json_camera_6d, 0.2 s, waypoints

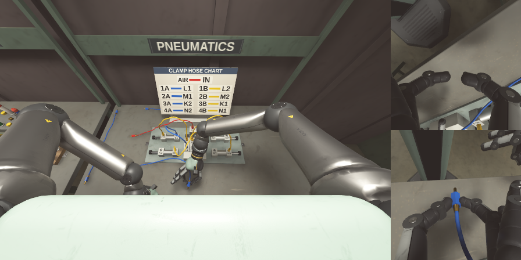R -31 273 684, -26 93 25, -96 -22 -16, 8, tips 0 -13 143, 23 87 141, 0 12 145, -23 78 145. L -209 335 658, 0 46 89, -77 -56 29, 15, tips 0 17 129, 23 -102 129, 0 -15 131, -23 -102 129. Base. Head 0 57. Camera 818, 0 -54 -84
{"right": {"position": [-0.031, 0.273, 0.684], "rotation": [0.093, 0.286, -0.954, -0.962, -0.221, -0.160], "gripper": 0.008, "thumb": [0.000, -0.013, 0.143], "index": [0.023, 0.087, 0.141], "middle": [0.000, 0.012, 0.145], "ring": [-0.023, 0.078, 0.145]}, "left": {"position": [-0.209, 0.335, 0.658], "rotation": [-0.633, 0.685, -0.361, -0.774, -0.561, 0.293], "gripper": 0.015, "thumb": [0.000, 0.017, 0.129], "index": [0.023, -0.102, 0.129], "middle": [0.000, -0.015, 0.131], "ring": [-0.023, -0.102, 0.129]}, "base": [0.000, 0.000, 0.000], "head": [0.000, 0.999]}

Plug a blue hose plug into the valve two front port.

{"right": {"position": [-0.029, 0.264, 0.686], "rotation": [0.276, 0.460, -0.844, -0.918, -0.134, -0.373], "gripper": 0.000, "thumb": [0.000, 0.015, 0.127], "index": [0.023, 0.089, 0.140], "middle": [0.000, -0.030, 0.115], "ring": [-0.023, 0.078, 0.145]}, "left": {"position": [-0.258, 0.322, 0.658], "rotation": [-0.729, 0.594, -0.340, -0.685, -0.639, 0.351], "gripper": 0.015, "thumb": [0.000, 0.017, 0.129], "index": [0.023, -0.102, 0.130], "middle": [0.000, -0.015, 0.131], "ring": [-0.023, -0.103, 0.129]}, "base": [0.000, 0.000, 0.000], "head": [0.000, 0.999]}
